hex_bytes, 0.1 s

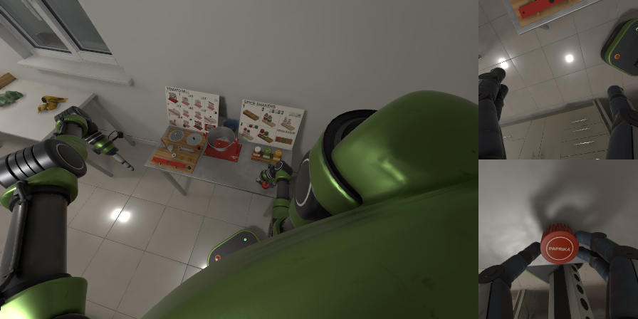R 171 964 383, 5 100 -1, 98 -5 -19, 41, tips 0 -29 145, 12 29 147, -12 29 146. L -562 661 390, -2 100 3, 78 4 -63, 126, tips 0 75 145, 12 -74 147, -12 -74 147. Base. Camera 1802, 0 86 51, 100 0 0

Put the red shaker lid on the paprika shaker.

8C77D27657FE802750CAB8008008008008008008008008007FC8037FF800800800000800800800800800800800800800800800800
